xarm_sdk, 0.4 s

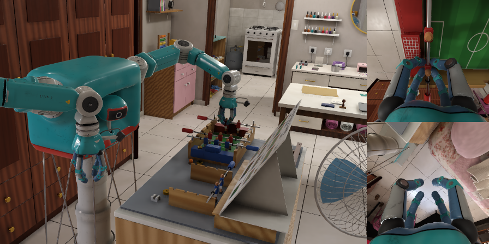R 269 -367 181, 0 -1 -100, 1 -100 1, 27, tips 0 -20 123, 21 0 123, 0 20 123, -21 0 123. L 398 520 89, -3 -1 -100, 73 -69 -2, 16, tips 0 15 123, 14 0 123, 0 -14 123, -14 0 123. Base. Camera 852 -1131 675, -36 87 -33, 92 39 4
right.set_servo_cartesian([269.4, -366.9, 181.4, 179.7, 0.0, 0.5])
right.set_gripper_position(183)
right.move_thumb(0.0, -20.1, 123.0)
right.move_index(20.6, 0.0, 123.1)
right.move_middle(0.0, 20.4, 123.3)
right.move_ring(-20.7, 0.0, 122.8)
left.set_servo_cartesian([398.2, 520.4, 88.5, -179.0, 1.5, 46.7])
left.set_gripper_position(106)
left.move_thumb(0.0, 15.3, 122.6)
left.move_index(14.2, 0.0, 122.8)
left.move_middle(0.0, -13.9, 122.8)
left.move_ring(-14.0, 0.0, 123.3)
base.move(0.0, 0.0, 0.0)

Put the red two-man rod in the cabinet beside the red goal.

right.set_servo_cartesian([269.7, -366.6, 181.5, 179.7, 0.0, 0.5])
right.move_thumb(0.0, -20.2, 123.0)
right.move_index(20.3, 0.0, 123.0)
right.move_middle(0.0, 20.9, 123.6)
right.move_ring(-20.6, 0.0, 122.9)
left.set_servo_cartesian([398.0, 521.1, 87.6, -179.0, 1.7, 46.7])
left.set_gripper_position(174)
left.move_thumb(0.0, 21.3, 122.4)
left.move_index(21.1, 0.0, 122.9)
left.move_middle(0.0, -20.7, 123.2)
left.move_ring(-21.1, 0.0, 122.9)
base.move(0.1, 0.0, 0.0)
